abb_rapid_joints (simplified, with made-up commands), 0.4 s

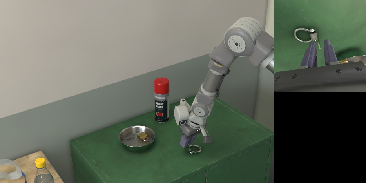R joints -39 52 -9 110 -14 -1 33, 493 259 58, 35 10 -93, -27 96 0, 22. Torso joints 284. Camera -731 878 1053, 83 -28 -49, -34 -94 -3
MoveAbsJ [-38.7,51.5,-8.8,109.7,-13.6,-0.9,32.6], v10, fine, tool0;
g_MoveTo 21.9;
Set_torso [284.4];

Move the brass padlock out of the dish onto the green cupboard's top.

MoveAbsJ [-25.3,49.6,5.3,103.8,-24.8,4.9,19.3], v150, fine, tool0;
g_MoveTo 43.9;
